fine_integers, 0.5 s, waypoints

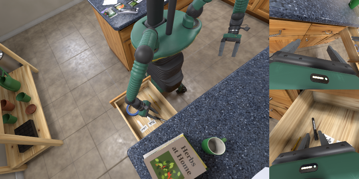R 456 -441 56, 52 39 -76, 61 -79 2, 35. L 413 248 179, 53 -52 -67, -43 -85 32, 110. Base. Camera 639 -594 1006, -43 14 -89, 54 83 -13
45600,-44138,5551,-26151,-9012,-9767,3507,41298,24793,17935,24779,-4200,9117,11000,0,0,0

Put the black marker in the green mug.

46612,-43792,3619,-26165,-9007,-9745,3207,41309,24757,17935,24787,-4208,9133,11000,-9,14,-1
